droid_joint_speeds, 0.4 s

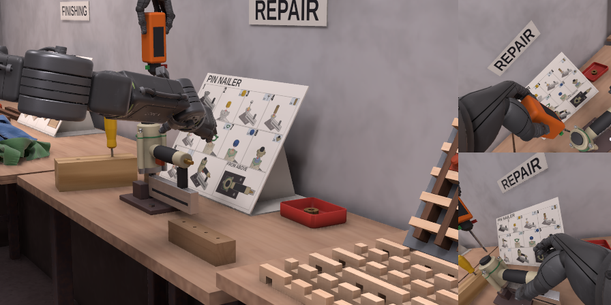R joints 93 87 -105 116 142 -22 9, 475 -237 196, -1 88 -47, 100 1 0, 71, tips 13 -3 105, 17 81 106, 4 81 105, -11 82 102, -23 82 89. L joints 142 6 -113 84 108 -69 69, 512 -60 385, 1 1 -100, -100 6 -1, 36, tips 14 -13 105, 18 -61 106, 4 -60 105, -11 -59 101, -24 -55 92. Torso joints 648. Base. Camera -239 -1509 422, 53 82 -19, 84 -54 0

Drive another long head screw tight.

[0.00, 0.00, 0.00, 0.00, 0.00, -0.01, 0.00, 0.12, 0.000, 0.000, 0.000, 0.000, 0.000, 0.000, 0.000, 0.000, 0.000, 0.000, 0.000, 0.000, 0.000, 0.000, 0.000, -0.08, 0.35, 0.14, 0.30, -0.03, 0.19, -0.50, 0.75, 0.000, 0.000, 0.000, 0.000, 0.000, 0.000, 0.000, 0.000, 0.000, 0.000, 0.000, 0.000, 0.000, 0.000, 0.000, -0.002, 0.000, 0.000, 0.000]
